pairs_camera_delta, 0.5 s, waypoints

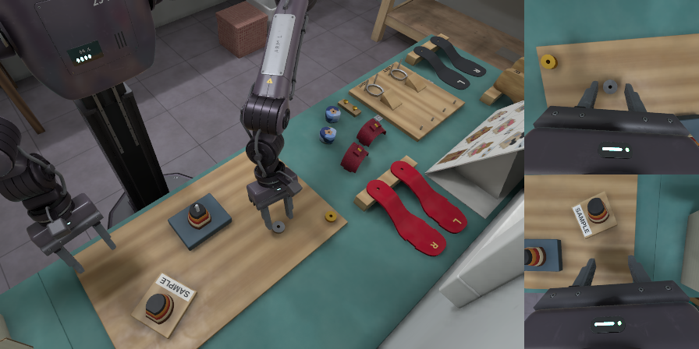R -338 162 683, 24 75 61, -71 57 -43, 60. L 41 108 829, 17 80 58, -87 40 -30, 49. Base. Camera 796, 2 -59 -81

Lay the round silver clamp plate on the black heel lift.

R: position x=+0 y=+0 z=+0 | L: position x=+1 y=+20 z=+30 | base forward=+0 left=+0 turn_left=+0.0
